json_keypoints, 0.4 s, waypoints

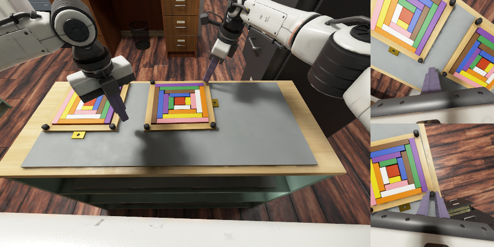R 664 -72 49, 9 24 -97, 94 -33 0, 17. L 432 199 81, 0 0 -100, 65 -76 0, 0. Base. Head 2 55. Camera 142 2 461, 58 2 -82, 3 -100 0
{"right": {"points": [653.2, -100.4, 165.2, 646.6, -65.4, 49.2, 681.3, -77.7, 49.3]}, "left": {"points": [432.5, 199.0, 201.1, 438.6, 191.4, 81.1, 425.5, 206.6, 81.1]}, "base": [0.0, 0.0, 0.000], "head": [0.029, 0.958]}

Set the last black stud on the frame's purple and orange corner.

{"right": {"points": [652.7, -100.5, 155.9, 654.0, -68.3, 39.9, 672.8, -75.0, 40.0]}, "left": {"points": [432.7, 199.0, 201.1, 438.7, 191.3, 81.1, 425.5, 206.6, 81.1]}}
